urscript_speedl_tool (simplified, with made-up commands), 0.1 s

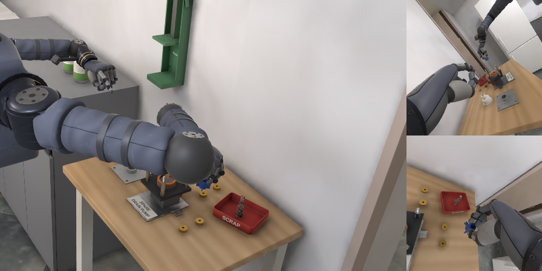R 94 771 1107, 1 100 0, 97 -1 24, 11, tips 16 35 123, 24 61 125, 6 62 124, -10 43 56, -22 42 51. L -231 758 1514, 43 77 -47, -52 64 57, 0, tips 32 -78 95, 29 -109 121, 6 -40 64, -10 -38 59, -22 -37 55. Camera 958, 6 50 86, 99 -12 0

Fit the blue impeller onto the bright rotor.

right: speedl(in_tool([0.216, -0.075, -0.016, -0.10, 0.06, -0.64]), a=5)
right: rq_move(255)
right: set_thumb([0.000, 0.000, 0.000])
right: set_index([0.000, 0.000, 0.000])
right: set_middle([0.000, 0.000, 0.000])
right: set_ring([0.000, 0.000, 0.000])
right: set_little([0.000, 0.000, 0.000])
left: speedl(in_tool([0.000, 0.000, 0.000, 0.00, 0.00, 0.00]), a=5)
left: rq_move(255)
left: set_thumb([0.000, 0.000, 0.000])
left: set_index([0.000, 0.000, 0.000])
left: set_middle([0.000, 0.000, 0.000])
left: set_ring([0.000, 0.000, 0.000])
left: set_little([0.000, 0.000, 0.000])
